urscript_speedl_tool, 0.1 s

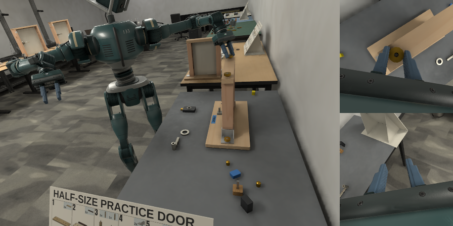R -504 262 723, 30 58 -76, -93 0 -37, 38. L 282 291 1099, 24 86 -45, -88 -1 -48, 28. Base. Camera 1378, -7 48 88, 99 14 0

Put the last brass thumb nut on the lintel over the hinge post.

speedl(in_tool([0.000, 0.000, 0.000, 0.00, 0.00, 0.00]), a=5) # right
rq_move(167) # right
speedl(in_tool([0.003, -0.005, 0.002, -0.89, -0.01, 1.50]), a=5) # left
rq_move(255) # left
set_base([0.000, 0.000, 0.00])
